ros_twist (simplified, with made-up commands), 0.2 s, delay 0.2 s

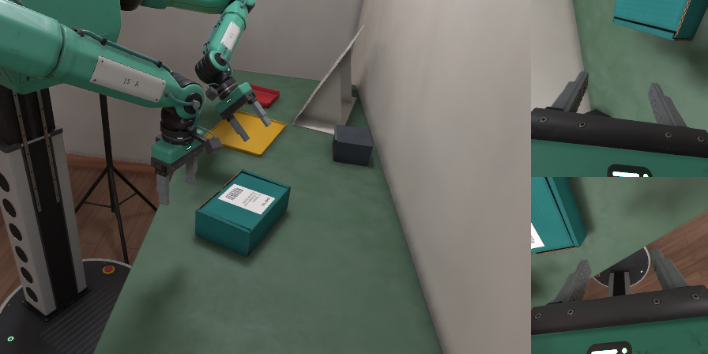R 523 -49 200, -2 0 -100, 9 -100 0, 80. L 472 327 180, 74 6 -67, -67 -6 -74, 80. Base. Camera 1031 -611 731, -40 74 -54, 84 53 11

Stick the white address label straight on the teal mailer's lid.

finished: true
